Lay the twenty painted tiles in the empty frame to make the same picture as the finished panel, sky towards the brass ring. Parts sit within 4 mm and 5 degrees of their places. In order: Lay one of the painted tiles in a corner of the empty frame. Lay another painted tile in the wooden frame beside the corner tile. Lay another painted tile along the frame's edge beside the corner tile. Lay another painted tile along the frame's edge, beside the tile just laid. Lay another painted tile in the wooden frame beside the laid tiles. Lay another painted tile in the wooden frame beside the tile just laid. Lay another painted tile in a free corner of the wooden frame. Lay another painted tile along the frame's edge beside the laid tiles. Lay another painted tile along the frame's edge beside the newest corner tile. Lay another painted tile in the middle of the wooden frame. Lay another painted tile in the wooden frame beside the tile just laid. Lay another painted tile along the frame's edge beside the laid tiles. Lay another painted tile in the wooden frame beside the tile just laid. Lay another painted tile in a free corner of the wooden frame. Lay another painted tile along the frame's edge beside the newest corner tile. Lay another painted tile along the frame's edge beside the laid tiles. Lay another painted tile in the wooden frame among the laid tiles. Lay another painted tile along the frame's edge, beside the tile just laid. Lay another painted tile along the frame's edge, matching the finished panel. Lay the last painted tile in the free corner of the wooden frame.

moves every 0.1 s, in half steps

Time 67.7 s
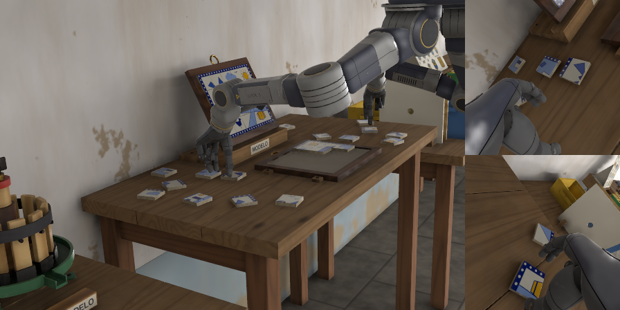C516 R617616767500600501514499599068t515505624i523588625m506589625r490540566l479539560e682588709 L483612619504600495555493417068t515495624i524412625m506411626r490460566l479461559e543548541

L424506420508466507500e521512481
L439512433508472507500e514510489
L458516454505480506500e510514497
L475518471502488506500
L490512487501494504500
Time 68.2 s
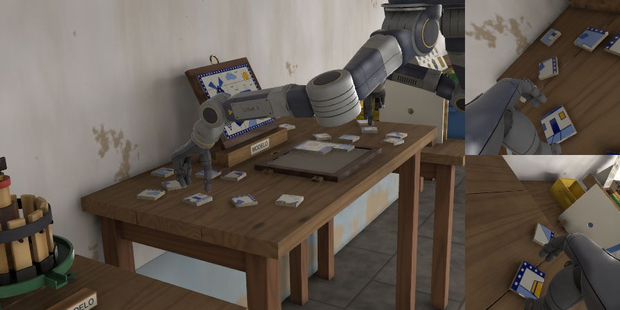C516 R616616767500600501514499599068t515505624i523588625m506589625r490540566l479539560e682588709 L470616605500600500571500430068t515495624i524412625m506411626r490460566l479461559e547552538

hold
L503498500500500500500
hold
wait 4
L504498502
hold
